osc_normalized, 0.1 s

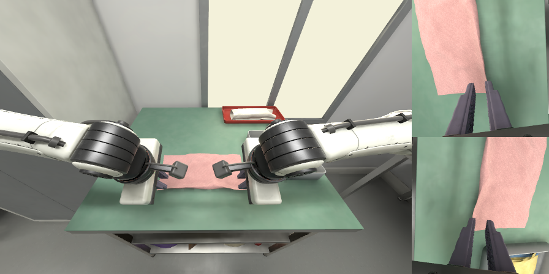R 364 -110 78, 34 0 -94, 94 0 34, 18. L 365 129 76, 35 0 -94, -94 0 -35, 18. Base. Head 0 43. Camera 153 0 456, 73 0 -68, 0 -100 0

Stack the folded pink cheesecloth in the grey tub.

[0.013, 0.015, 0.004, 0.007, 0.007, -0.035, 0.71, 0.000, 0.018, 0.006, 0.000, 0.010, 0.006, 0.67, 0.000, 0.000, 0.000, 0.000, 0.000]
